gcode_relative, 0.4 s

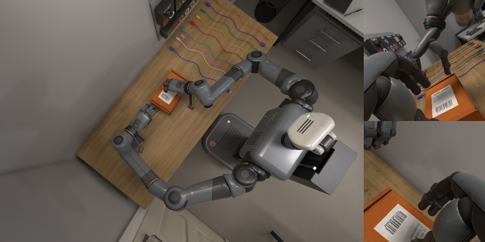R 577 71 967, 15 14 -98, 97 19 18, 48, tips 16 14 123, 26 78 126, 6 80 125, -15 79 121. L 582 233 1002, -4 -51 -86, -7 86 -51, 50, tips 17 -14 123, 27 -80 125, 6 -80 125, -16 -80 121. Base. Camera 394 238 2068, 5 -7 -100, -81 -59 0

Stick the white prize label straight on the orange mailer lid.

T1 G91 G1 X-10.2 Y-77.4 Z31.2 A0.1 B-0.2 C0.0 S50.4
T1 M100 (thumb) 0.7 1.0 0.1
T1 M100 (middle) 0.0 -1.2 0.1
T2 G91 G1 X-10.1 Y5.8 Z15.0 A0.0 B0.0 C0.0 S50.0
